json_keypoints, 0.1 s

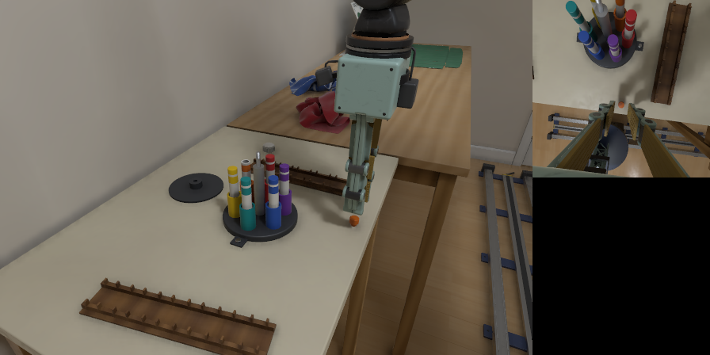R 592 -99 68, 0 0 -100, 0 -100 0, 33. Camera 497 432 407, 40 -77 -50, -89 -45 -2
{"arm": {"points": [591.8, -99.4, 188.1, 592.3, -72.7, 68.1, 592.1, -125.6, 68.0]}}

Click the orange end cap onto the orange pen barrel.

{"arm": {"points": [592.6, -97.5, 178.1, 592.2, -71.7, 57.9, 592.1, -124.6, 58.2]}}
